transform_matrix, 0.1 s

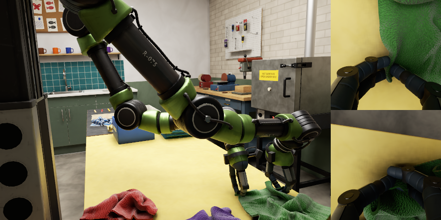R 640 -138 817, 0 0 -100, 22 -97 0, 0, tips 0 6 139, 12 10 143, -12 20 144. L 519 -108 819, 12 0 -99, -24 -97 -3, 0, tips 0 14 144, 12 -2 145, -12 -4 146. Base. Camera 73 -760 1227, 29 94 -17, 95 -30 -4
right matrix: 0.974 0.225 0.000 0.640 0.225 -0.974 0.001 -0.138 0.001 -0.001 -1.000 0.817; gripper: 0.000; thumb: 0.000 0.006 0.139; index: 0.012 0.010 0.143; middle: -0.012 0.020 0.144
left matrix: 0.963 -0.240 0.123 0.519 -0.241 -0.971 -0.005 -0.108 0.120 -0.025 -0.992 0.819; gripper: 0.000; thumb: 0.000 0.014 0.144; index: 0.012 -0.002 0.145; middle: -0.012 -0.004 0.146
base: 0.000 0.000 0.000

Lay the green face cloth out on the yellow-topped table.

right matrix: 0.974 0.225 -0.001 0.640 0.225 -0.974 0.003 -0.138 0.000 -0.004 -1.000 0.816; thumb: 0.000 0.020 0.131; index: 0.012 -0.002 0.139; middle: -0.012 0.005 0.140
left matrix: 0.963 -0.240 0.121 0.518 -0.242 -0.970 0.001 -0.107 0.118 -0.030 -0.993 0.815; thumb: 0.000 -0.011 0.131; index: 0.012 0.016 0.135; middle: -0.012 0.016 0.135
